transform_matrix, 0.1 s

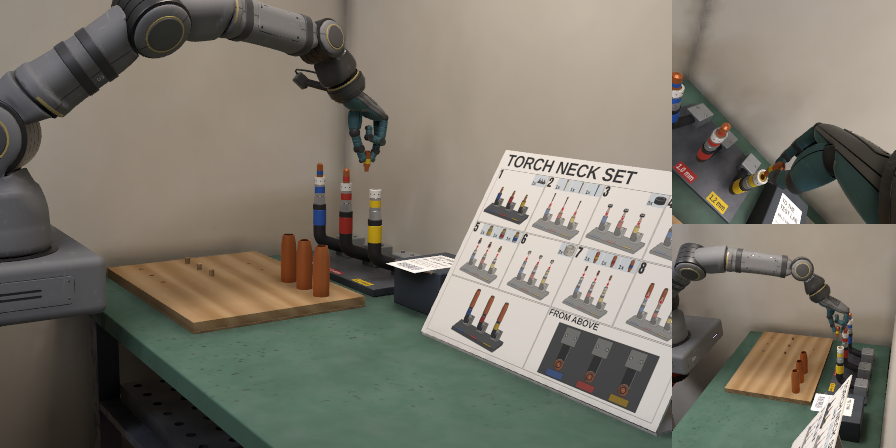R 665 14 235, -1 0 -100, 100 1 -1, 0, tips 13 31 105, 13 50 105, 6 37 53. Base. Camera -169 -1265 396, 51 84 -18, 86 -52 1
matrix: -0.008 1.000 -0.014 0.665 1.000 0.008 0.004 0.014 0.004 -0.014 -1.000 0.235; gripper: 0.000; thumb: 0.013 0.031 0.105; index: 0.013 0.050 0.105; middle: 0.006 0.037 0.053
base: 0.000 0.000 0.000

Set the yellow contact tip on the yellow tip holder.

matrix: -0.009 1.000 -0.004 0.679 1.000 0.009 0.001 0.005 0.001 -0.004 -1.000 0.213; thumb: 0.014 0.042 0.100; index: 0.015 0.039 0.102; middle: 0.005 0.037 0.053
